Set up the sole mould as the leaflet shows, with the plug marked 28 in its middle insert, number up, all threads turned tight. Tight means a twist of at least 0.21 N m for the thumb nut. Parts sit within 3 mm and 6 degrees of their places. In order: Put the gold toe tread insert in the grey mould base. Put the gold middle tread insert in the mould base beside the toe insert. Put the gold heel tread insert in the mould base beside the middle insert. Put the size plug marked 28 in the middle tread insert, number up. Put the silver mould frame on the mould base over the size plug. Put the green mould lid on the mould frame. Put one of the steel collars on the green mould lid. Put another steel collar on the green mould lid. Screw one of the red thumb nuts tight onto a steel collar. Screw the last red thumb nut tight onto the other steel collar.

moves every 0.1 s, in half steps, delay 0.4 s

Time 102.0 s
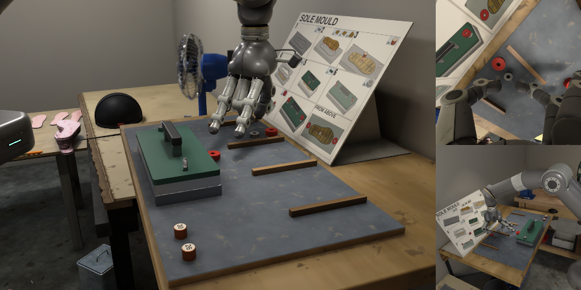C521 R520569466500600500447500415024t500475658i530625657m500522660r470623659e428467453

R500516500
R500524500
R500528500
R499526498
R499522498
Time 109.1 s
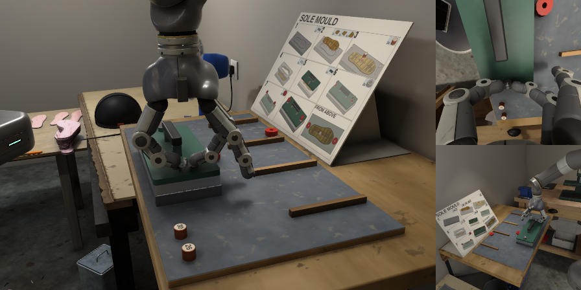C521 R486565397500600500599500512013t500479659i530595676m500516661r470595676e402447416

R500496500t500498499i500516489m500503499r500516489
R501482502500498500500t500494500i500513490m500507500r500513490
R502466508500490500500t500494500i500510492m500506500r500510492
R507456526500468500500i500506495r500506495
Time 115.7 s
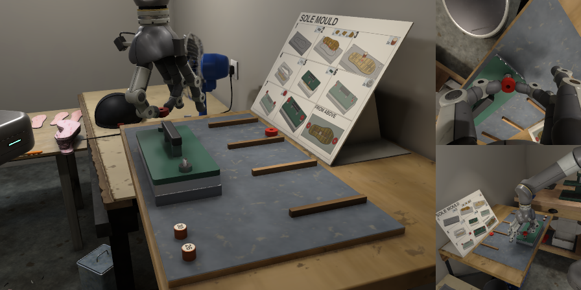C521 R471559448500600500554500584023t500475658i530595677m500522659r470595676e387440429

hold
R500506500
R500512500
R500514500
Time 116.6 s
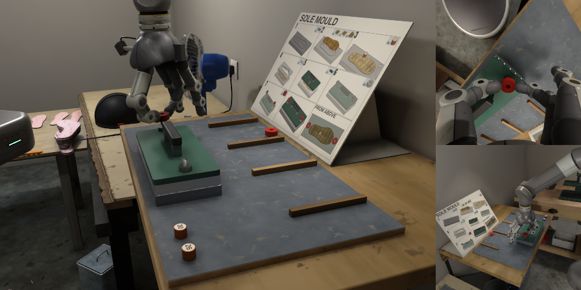C521 R471561448500600500554500584023t500475657i530595677m500522659r470595676e388441428

R500504500
R500508500
R500506500
hold
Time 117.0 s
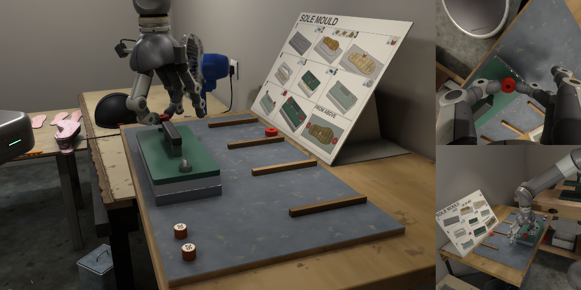C521 R470561448500600500554500584023t500475658i530595677m500521659r470595676e388441428

R501502502
hold
Rt500506498m500491497
Rt500502499m500497499
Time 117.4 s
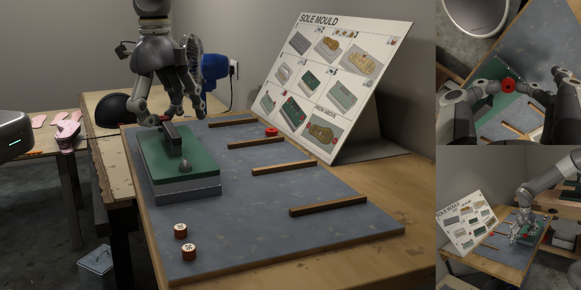C521 R470562448500600500554500584023t500475657i530595677m500521659r470595676e389441428

Rt500499500m500501500
Rt500498500m500502500
Rt500498500m500502500
hold
R500502500
R500506500
R500508500
R497506495
R496502484
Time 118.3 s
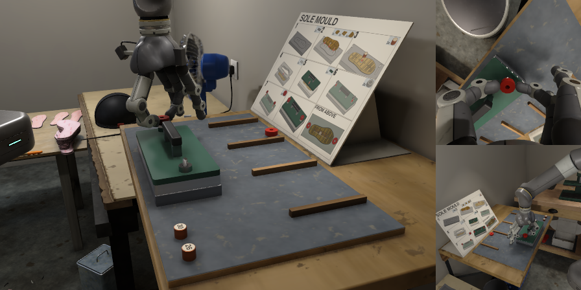C521 R471563448500600500554500584028t500472657i530595677m500524660r470595676e389441428

R507500462
R523500451m500498499
R541502496m500494498
R543502549m500494498
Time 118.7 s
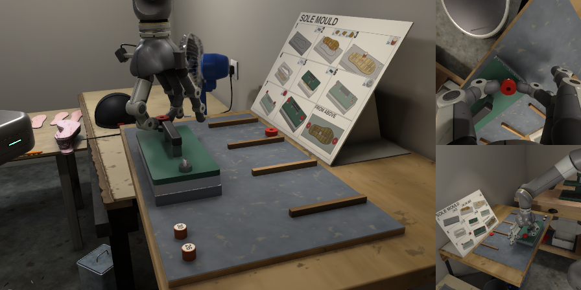C521 R470564447500600500554500584031t500472657i530595677m500526660r470595676e389441428

R506500552t500501500i500502499m500499500r500502499
R458498523499500498500
R440498533t500502500m500501500
R448500556t500504499m500501500
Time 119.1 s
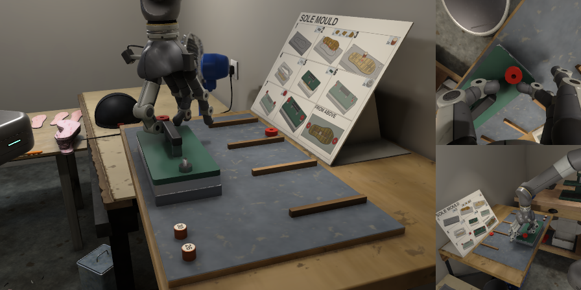C521 R477564446499600500554500584029t500471658i530595677m500524659r470595676e396443427

R457502512
R459500450t500506498
R494498444t500501499i500512494r500512494
R543500474t500499500i500518489m500501500r500519489
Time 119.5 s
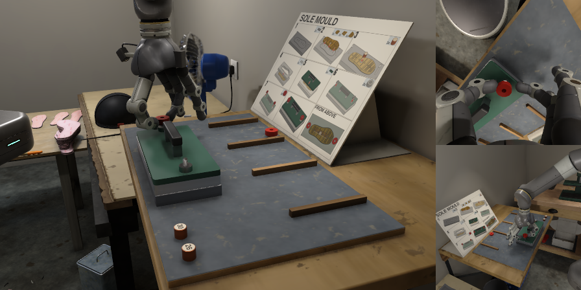C521 R468564454500600500554500584032t500469659i530596676m500524659r470596676e389441430

R559502470r500518489
R547502449i500513491m500498500r500512491
R543500490
R544500551m500495499
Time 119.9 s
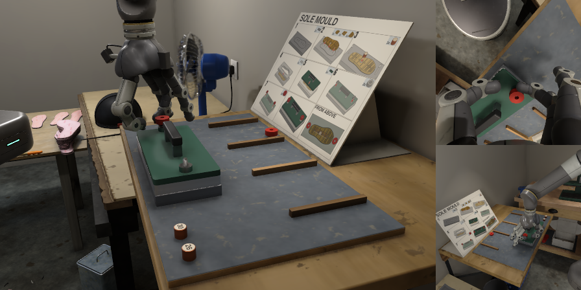C521 R467564447501600500554499584031t500473657i530605671m500527660r470606671e387440429

R505502554i500502498m500498500r500503498
R458500523
R440498533i500501499m500501500
R450500555t500503500m500501500
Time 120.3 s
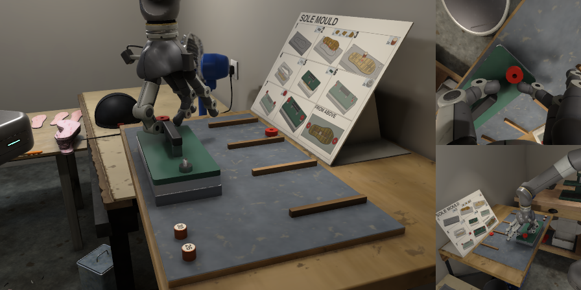C521 R477564446500600500555500584031t500472658i530618663m500526660r470617663e395443427

R457502512t500505499
R457500451t500506499
R495498446t500502499i500502499r500502499
R543500474i500504497r500503497
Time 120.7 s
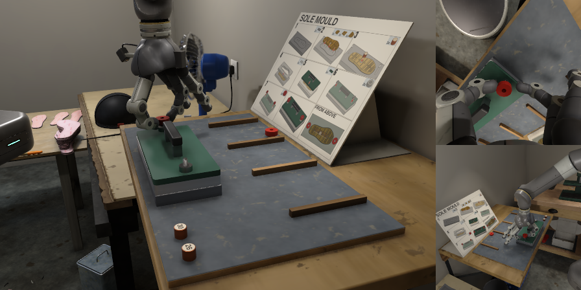C521 R468564454500600500554500584033t500469659i530619661m500525660r470620661e389441430

R559504470t500499500r500503497
R547502449
R542500493i500502498m500495499
R542500552
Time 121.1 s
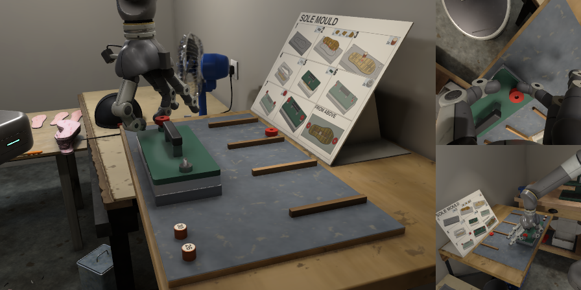C521 R467564447501600500554499584031t500473658i530622660m500528660r470621660e387440429

R505502554m500498500
R458500523i500503497r500501500
R440500533m500501500
R450500555t500503499
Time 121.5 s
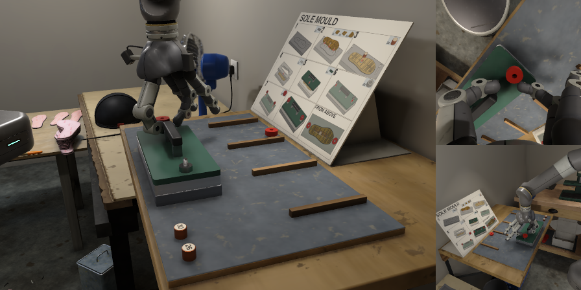C521 R477564446500600500555500584030t500472658i530622660m500525660r470623658e395443427

R457500512i500504496
R457500451t500505498
R495500446t500502499i500505496
R544500476r500501499
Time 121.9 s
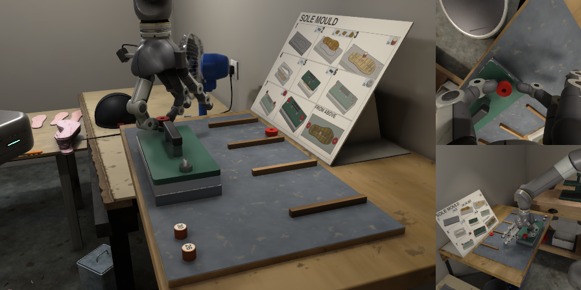C521 R468564454500600500554500584033t500469659i530621660m500525660r470624658e389441430

R559502470t500499500m500499500
R545502450i500501499
R542500493m500495499
R542502552
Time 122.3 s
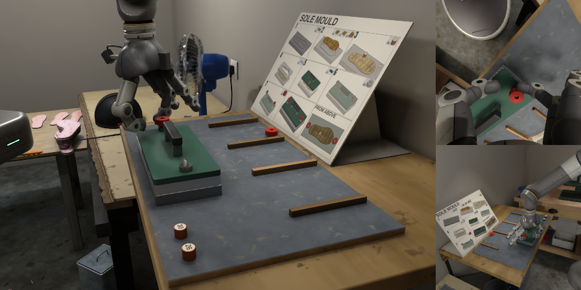C521 R467564447501600500554499584032t500473657i530624658m500528660r470624658e387440429

R505502554m500499499
R460500519
R452498504t500502500
Rt500503500
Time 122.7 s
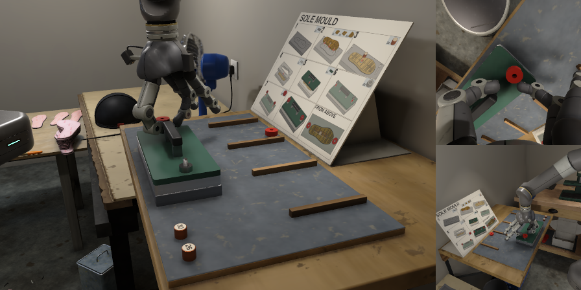C521 R477564446500600500555500584030t500471658i530625657m500525660r470625657e396443427

R498502505
Rt500504499
R498500508
R489502534t500504499
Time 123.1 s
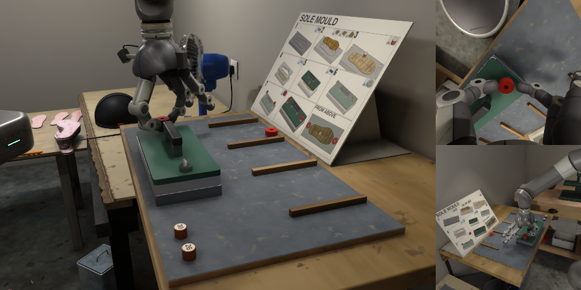C521 R471564449500600500554500584032t500470658i530625657m500525660r470625657e391441428

R476500547t500505499
R461500508
R457502451t500506498
R496500447t500501500
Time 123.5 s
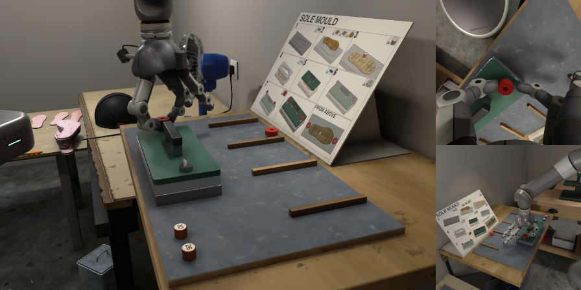C521 R470564450500600500555500584033t500469659i530625657m500525660r470625657e390441429

R544500476t500498500
R557502471
R547502449m500497500
R544500492
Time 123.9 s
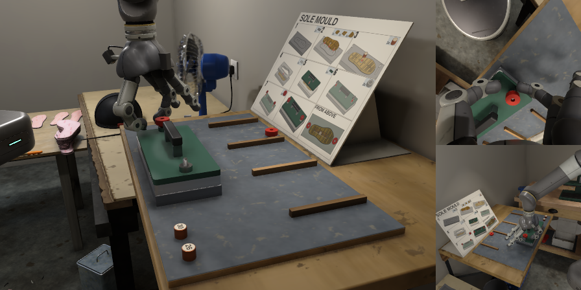C521 R464564446501600501554499584028t500475657i530625657m500526660r470625657e384440429

R542500552m500495499
R505500554m500499500
R459500525
R440500533t500501500
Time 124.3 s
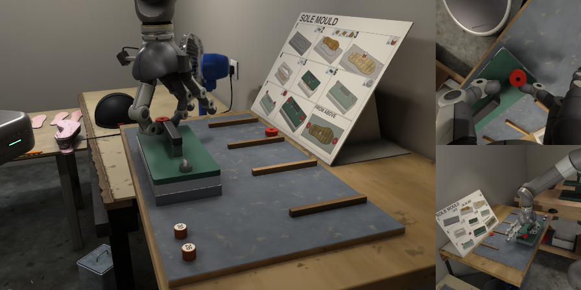C521 R475564442500600501555500584031t500472658i530625657m500527660r470625657e393442427

R450500555
R457502512t500504499
R457500451t500505499
R496498447t500502500
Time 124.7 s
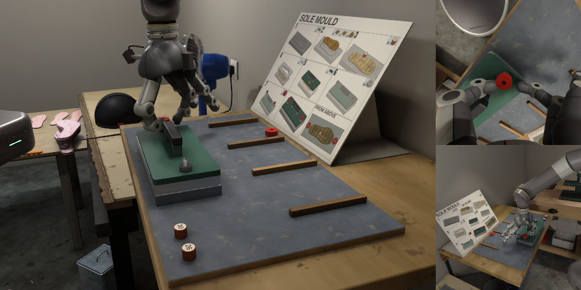C521 R470564450500600500554500584033t500469659i530625657m500525660r470625657e391441429

R545500478
R559504470t500499500
R547502449
R542500493m500496499
